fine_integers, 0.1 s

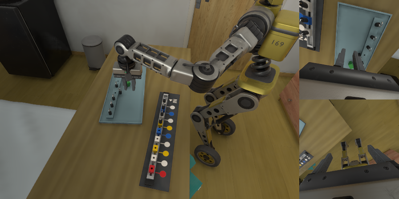R 341 -16 300, 0 0 -100, 0 -100 0, 110. L 377 563 98, 2 -3 -100, 86 52 0, 24. Base. Camera -30 984 641, 39 -56 -73, -81 -59 1
34075,-1594,30025,-31409,19,-17,11000,37699,56299,9818,15312,27120,-260,2398,0,0,0

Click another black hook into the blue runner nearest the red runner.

34110,-1613,30030,-31407,17,2,11000,43164,55104,9518,15013,27418,-10,2398,0,3,-1
